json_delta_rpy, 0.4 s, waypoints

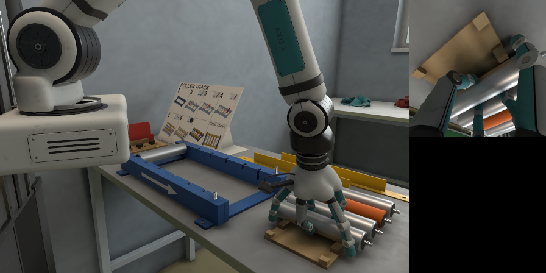R 534 -89 31, 18 9 -98, 86 46 20, 50, tips 0 -15 146, 86 -28 146, 23 35 151, -23 35 150, -86 -28 146. Base. Camera 167 -577 378, 25 94 -26, 97 -26 -2

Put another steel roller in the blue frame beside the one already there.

{"arm": {"position": {"x": 1.5, "y": 0.8, "z": 21.3}, "grip": 0.22, "thumb": {"thumb_x": 0.0, "thumb_y": 14.3, "thumb_z": -8.4}, "index": {"index_x": -0.3, "index_y": 0.2, "index_z": 0.1}, "middle": {"middle_x": -2.9, "middle_y": -8.1, "middle_z": -1.5}, "ring": {"ring_x": 2.4, "ring_y": -8.1, "ring_z": -1.4}, "little": {"little_x": 0.3, "little_y": 0.2, "little_z": 0.1}}, "base": {"forward": 0.1, "left": 0.0, "turn_left": 0.0}}
